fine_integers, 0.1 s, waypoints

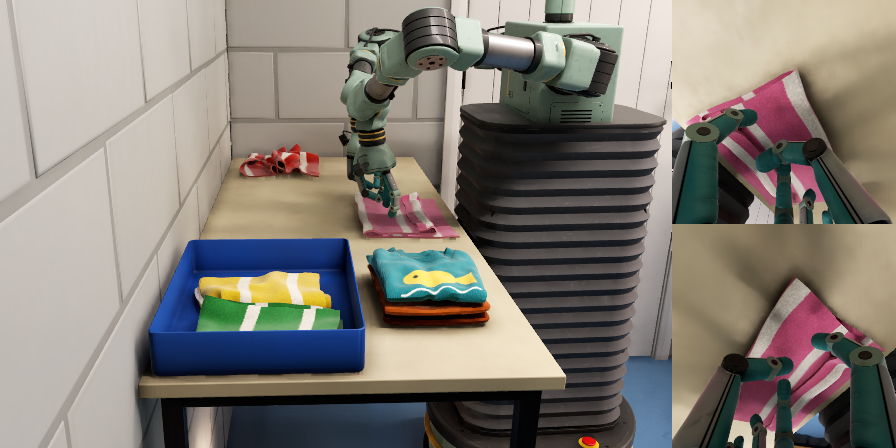R 438 -66 53, -13 0 -99, -99 -1 13, 43, tips 0 3 134, 37 22 147, -37 22 147. L 438 100 54, -13 0 -99, 99 1 -13, 56, tips 0 -22 115, 37 -21 147, -37 -22 147. Base. Camera 660 1574 506, -8 -95 -31, -100 8 1
43839,-6602,5323,21632,-21468,-1322,4340,0,285,13383,3742,2165,14677,-3723,2154,14654,43831,10031,5416,-21403,-21724,1379,5555,0,-2177,11494,3673,-2121,14680,-3731,-2167,14661,0,0,0

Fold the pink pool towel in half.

43810,-6571,5354,21538,-21597,-1346,5564,0,2084,12053,3757,2175,14673,-3737,2164,14650,43809,10014,5447,-21403,-21723,1380,5487,0,-2163,11462,3751,-2191,14669,-3751,-2170,14657,-3,-49,-3
